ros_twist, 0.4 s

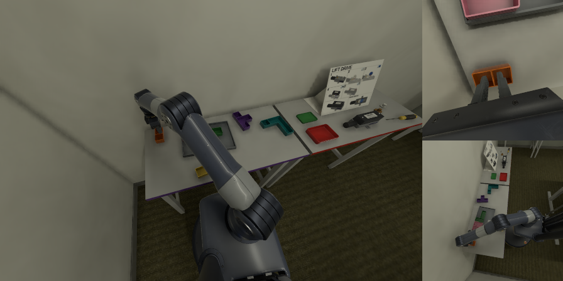R 573 374 71, 0 -1 -100, -98 -19 1, 21. Base. Camera 13 146 712, 57 -8 -82, -13 -99 0

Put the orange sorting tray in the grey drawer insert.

twist: {linear: {x: 0.003, y: 0.037, z: -0.004}, angular: {x: 0.00, y: -0.01, z: -0.19}}
gripper: {position: 0.021}
cmd_vel: {linear: {x: 0.000, y: 0.000}, angular: {z: 0.000}}
